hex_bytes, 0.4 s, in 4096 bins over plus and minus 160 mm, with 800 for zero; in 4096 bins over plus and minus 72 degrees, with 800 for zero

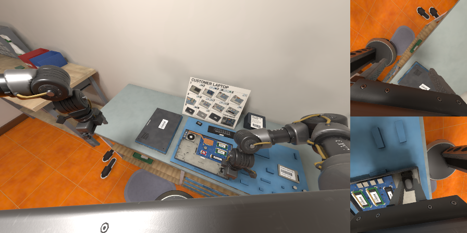R 278 703 172, 0 100 0, -38 0 -93, 25. L -364 493 297, 0 100 0, -5 0 100, 110. Base. Camera 1583, 0 78 62, 100 0 0

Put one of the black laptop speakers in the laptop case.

8017FE875800800800DAF7FC8007FF800800800000800800800
